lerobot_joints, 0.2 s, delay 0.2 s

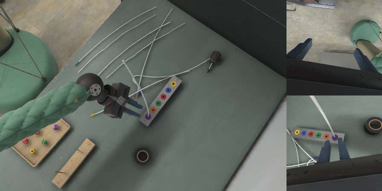R joints 100 11 -106 94 51 -51 74, 861 244 79, 64 37 -67, 49 -87 0, 20. L joints 118 5 62 133 53 88 35, 153 641 321, 0 0 -100, 0 -100 0, 110. Torso joints 514. Camera 1042 64 1135, -19 21 -96, 71 71 2
{"right_j1.pos": 99.8, "right_j2.pos": 10.6, "right_j3.pos": -105.9, "right_j4.pos": 93.5, "right_j5.pos": 51.4, "right_j6.pos": -51.5, "right_j7.pos": 73.7, "right_grip.pos": 19, "left_j1.pos": 118.2, "left_j2.pos": 5.5, "left_j3.pos": 61.7, "left_j4.pos": 133.1, "left_j5.pos": 53.2, "left_j6.pos": 87.7, "left_j7.pos": 35.1, "left_grip.pos": 100, "t1.pos": 514.5}

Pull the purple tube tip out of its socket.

{"right_j1.pos": 98.6, "right_j2.pos": 8.6, "right_j3.pos": -106.4, "right_j4.pos": 89.2, "right_j5.pos": 51.8, "right_j6.pos": -49.6, "right_j7.pos": 72.1, "right_grip.pos": 19, "left_j1.pos": 118.3, "left_j2.pos": 5.5, "left_j3.pos": 61.7, "left_j4.pos": 133.2, "left_j5.pos": 53.2, "left_j6.pos": 87.6, "left_j7.pos": 35.1, "left_grip.pos": 100, "t1.pos": 515.3}
